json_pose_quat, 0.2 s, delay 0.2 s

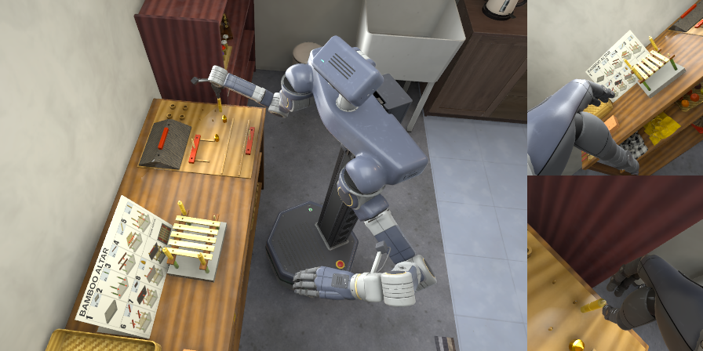R 277 -633 136, 0 0 -100, -26 -97 0, 21, tips 15 29 125, 24 65 125, 6 65 126, -10 40 66, -21 39 59. L 313 408 395, 19 -15 -97, -77 60 -24, 96, tips 15 12 123, 21 -106 124, 4 -106 125, -13 -107 122, -28 -104 102. Base. Camera 550 594 1374, -20 -49 -85, -92 38 0
{"right": {"position": [0.277, -0.633, 0.136], "rotation": [0.000, -0.992, 0.129, 0.001], "gripper": 0.021, "thumb": [0.015, 0.029, 0.125], "index": [0.024, 0.065, 0.125], "middle": [0.006, 0.065, 0.126], "ring": [-0.010, 0.040, 0.066], "little": [-0.021, 0.039, 0.059]}, "left": {"position": [0.313, 0.408, 0.395], "rotation": [0.052, -0.436, 0.892, -0.109], "gripper": 0.096, "thumb": [0.015, 0.012, 0.123], "index": [0.021, -0.106, 0.124], "middle": [0.004, -0.106, 0.125], "ring": [-0.013, -0.107, 0.122], "little": [-0.028, -0.104, 0.102]}, "base": [0.000, 0.000, 0.000]}

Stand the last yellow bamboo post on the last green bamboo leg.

{"right": {"position": [0.277, -0.631, 0.118], "gripper": 0.020, "index": [0.024, 0.064, 0.125]}}
